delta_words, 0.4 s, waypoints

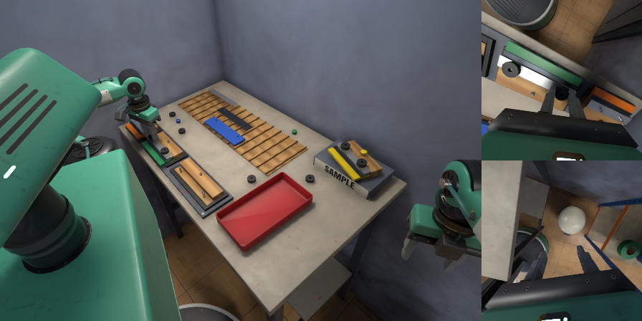R 311 531 261, 0 100 -1, 92 -1 -38, 61. L -374 597 793, -1 100 0, -83 0 56, 25. Base. Camera 652, -6 68 73, 100 9 0

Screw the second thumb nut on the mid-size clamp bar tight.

R down 1 near 1 tipaway 0 L up 1 ccw 11 open 15 B500500500
